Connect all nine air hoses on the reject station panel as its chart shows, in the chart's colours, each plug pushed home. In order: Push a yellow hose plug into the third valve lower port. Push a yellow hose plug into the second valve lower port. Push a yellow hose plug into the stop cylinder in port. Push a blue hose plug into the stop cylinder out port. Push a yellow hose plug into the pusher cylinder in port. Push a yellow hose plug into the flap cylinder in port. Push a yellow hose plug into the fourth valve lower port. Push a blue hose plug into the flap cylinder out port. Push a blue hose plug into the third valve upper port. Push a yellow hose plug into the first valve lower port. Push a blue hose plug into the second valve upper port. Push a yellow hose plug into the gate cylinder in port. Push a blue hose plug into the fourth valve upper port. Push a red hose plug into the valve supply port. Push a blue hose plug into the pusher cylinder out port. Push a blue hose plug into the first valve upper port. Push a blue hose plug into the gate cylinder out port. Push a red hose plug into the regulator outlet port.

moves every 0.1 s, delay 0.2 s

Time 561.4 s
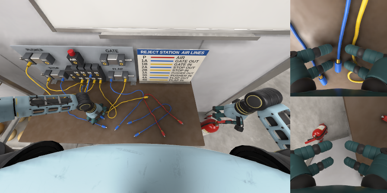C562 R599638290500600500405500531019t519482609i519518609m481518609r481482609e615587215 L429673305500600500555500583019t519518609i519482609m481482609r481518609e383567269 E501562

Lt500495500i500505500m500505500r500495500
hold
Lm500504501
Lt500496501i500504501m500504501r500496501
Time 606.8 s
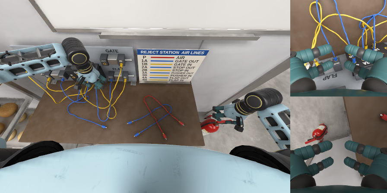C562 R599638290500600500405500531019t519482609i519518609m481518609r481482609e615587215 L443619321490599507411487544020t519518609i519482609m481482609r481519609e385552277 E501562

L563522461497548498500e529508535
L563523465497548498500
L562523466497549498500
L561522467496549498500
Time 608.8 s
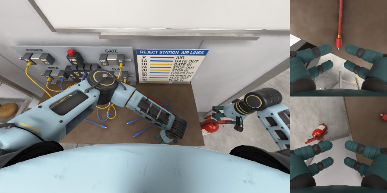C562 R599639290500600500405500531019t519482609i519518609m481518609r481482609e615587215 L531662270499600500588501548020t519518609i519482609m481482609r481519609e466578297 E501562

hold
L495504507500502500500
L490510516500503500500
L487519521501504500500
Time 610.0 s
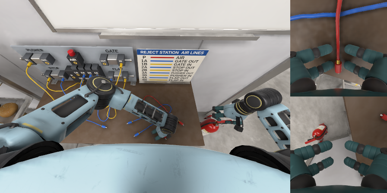C562 R599639290500600500405500531019t519482609i519518609m481518609r481482609e615587215 L527674278500600500590500543018t519517608i519482608m481483608r481517608e461584296 E501562

Lt500496501i500504501m500504501r500496501
Lt500496501i500504501m500499501r500501501
Lt500496501i500504501
Lt500496501i500504501
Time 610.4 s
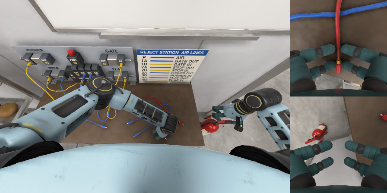C562 R599639290500600500405500531019t519482609i519518609m481518609r481482609e615587215 L527674278500600500590500543005t519510608i519489608m481487608r481514608e461584296 E501562

Lt500496501i500504501
Lt500496501i500504501
Lt500497498i500506497m500506497r500493497
Lt500492493i500513489m500514490r500486490
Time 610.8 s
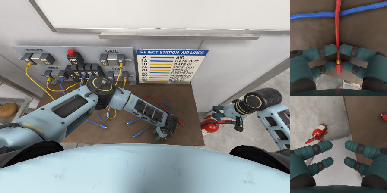C562 R599639290500600500405500531019t519482609i519518609m481518609r481482609e615587215 L527673278500600501590500543001t519508609i519490609m481486608r481515608e461584296 E501562

Lt500488489i500518483m500519484r500481484
Li500518485m500517486r500483486
Lt500489491i500517486
Lm500516487
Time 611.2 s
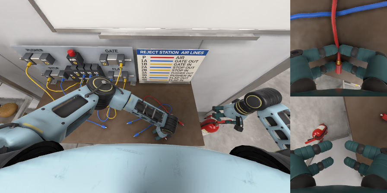C562 R599639290500600500405500531019t519482609i519518609m481518609r481482609e615587215 L527674278500600501590500543000t518507607i519491607m481489607r481512607e461584296 E501562

Lr500484487
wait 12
L498493499
L497481500500499500500t500489492
L496464504500497500500
L494450510500494500500
L488442521500488500500
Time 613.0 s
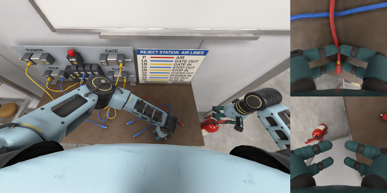C562 R599639290500600500405500531019t519482609i519518609m481518609r481482609e615587215 L527669278500600500590500544000t519507607i519491607m481489607r481512607e460582298 E501562

L482440533499482500500
L476442543499476500500
L471445548499473500500
L463449547500470501500
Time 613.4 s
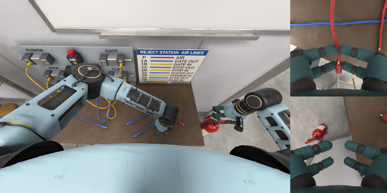C562 R599639290500600500405500531019t519482609i519518609m481518609r481482609e614587215 L523651286501600500582499557000t519507607i519492607m481489607r481512607e449572304 E501562

L455453542500467501500
L443462532500465501500e441475498
L433470522499463500500
L425479512499461500500
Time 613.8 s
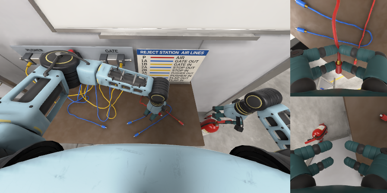C562 R599639290500600500405500531019t519482609i519518609m481518609r481482609e615587214 L510634302501600500557499582000t519507607i519492607m481489607r481512607e432563305 E501562

L421484505499460500500
L420488502500459501500
L420489502499458501500
L421492505499458501500t500489491
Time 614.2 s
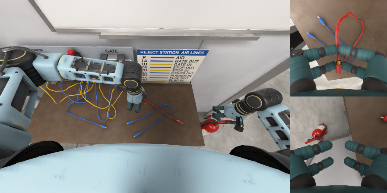C562 R599639289500600500405500531019t519482609i519518609m481518609r481482609e615587214 L485627307502600500515499599000t519507608i519492607m481489607r481512607e406558296 E501562

L421494510499458501500
L422498516499458501500
L424500522500458501500
L425503527500459501500
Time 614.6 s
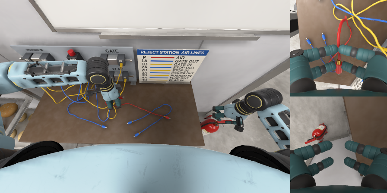C562 R599639290500600500405500531019t519482609i519518609m481518609r481482609e615587215 L459624310502600501466500594000t519507608i519492607m481489607r481512607e386556278 E501562

L426505531500460501500
L427505532500461501500
L428505533500463501500e492494483
L428505532501465501500
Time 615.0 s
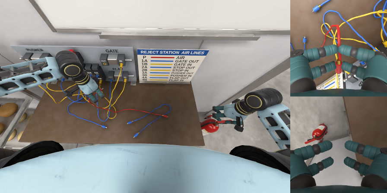C562 R599639290500600500405500531019t519482609i519518609m481518609r481482609e615587215 L430625321502600501422501563000t519507608i519492607m481489607r481512607e379555265 E501562

L428505533501467501500
L427506533501470501500
L429509533501472501500
L434519534501477501500
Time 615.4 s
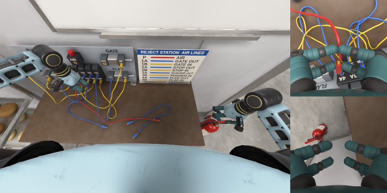C562 R599639290500600500405500531019t519482609i519518609m481518609r481482609e615587215 L406628332501600501404501527000t519507608i519492607m481489607r481512607e378554262 E501562

L442532532501481501500r500483487
L460543528501488501500
L476549522i500516486
L490544514
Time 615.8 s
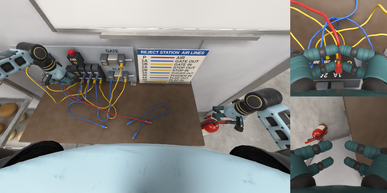C562 R599638290500600500405500531019t519482609i519518609m481518609r481482609e615587215 L387635343501600501400501505000t519506607i519492607m481489607r481512607e382558270 E501562

L497534509e514513518
L500519504m500517486
Lr500483486
hold
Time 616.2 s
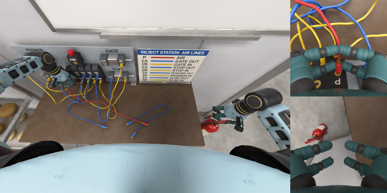C562 R599638289500600500405500531019t519482609i519518609m481518609r481482609e615587214 L383650348501600502400501502000t519506607i519493607m481489607r481512607e387563277 E501562

hold
hold
hold
L501499501
L502498504499500500500
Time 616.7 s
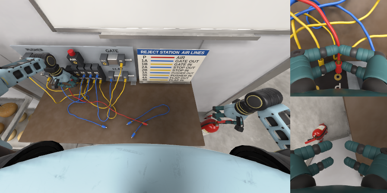C562 R599638290500600500405500531019t519482609i519518609m481518609r481482609e615587214 L383650348500600502400500502000t519506607i519493607m481489607r481512607e387563278 E501562

L502498506498500500500
L501499507
L501499507
L500500506
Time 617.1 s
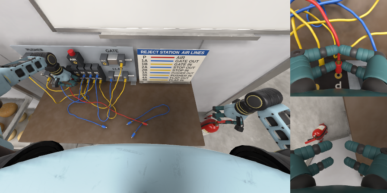C562 R599638290500600500405500531019t519482609i519518609m481518609r481482609e615587215 L383650350500600500400500502000t519506607i519493607m481489607r481512607e389564280 E501562

L500500506
L500500507
L501500508
L501501509
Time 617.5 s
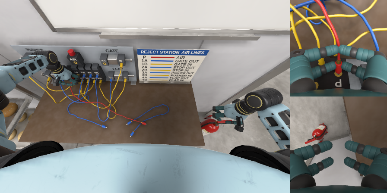C562 R599638290500600500405500531019t519482609i519518609m481518609r481482609e615587215 L383650353500600500400500502000t519506607i519494607m481489607r481512607e391565283 E501562

L501501510
L500501511
L501501511
hold
